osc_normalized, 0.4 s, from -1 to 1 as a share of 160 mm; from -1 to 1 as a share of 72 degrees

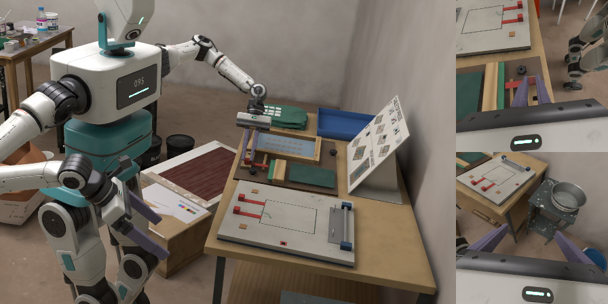R 450 -341 993, 54 45 -71, 64 -77 0, 128. L 370 390 869, 17 -59 -79, -96 -29 0, 19. Base. Camera 971 -1179 1719, -36 82 -45, 89 44 9

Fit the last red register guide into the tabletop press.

[0.000, 0.000, 0.000, 0.000, 0.000, 0.000, -1.00, 0.073, -0.104, 0.222, 0.001, -0.001, 0.043, 1.00, 0.000, 0.000, 0.000]
